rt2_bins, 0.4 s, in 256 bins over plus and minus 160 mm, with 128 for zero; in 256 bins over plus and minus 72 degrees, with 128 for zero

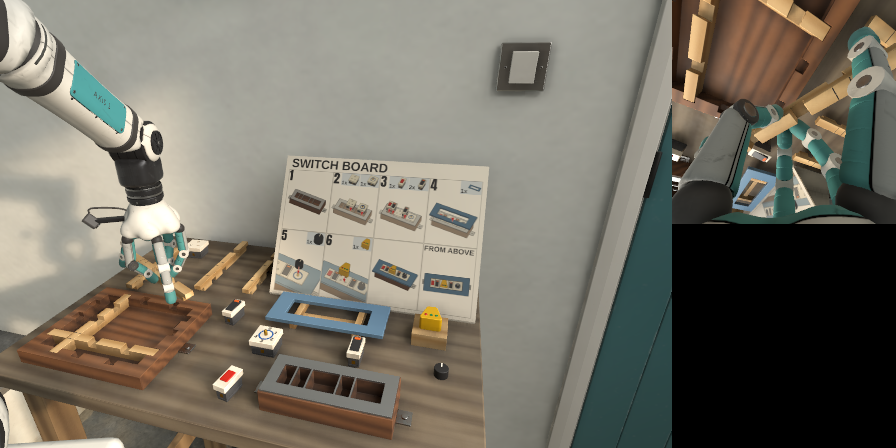R 538 -30 95, 1 1 -100, 70 -71 0, 13, tips 0 -15 147, 93 -30 143, 8 12 146, -8 12 146, -90 -29 145. Base. Camera -176 -328 497, 91 -5 -40, -6 -100 -2

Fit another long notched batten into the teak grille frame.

0 86 165 110 127 128 168 255 128 128 128 125 129 129 128 128 128 127 127 128 128 128 128 128 128 128
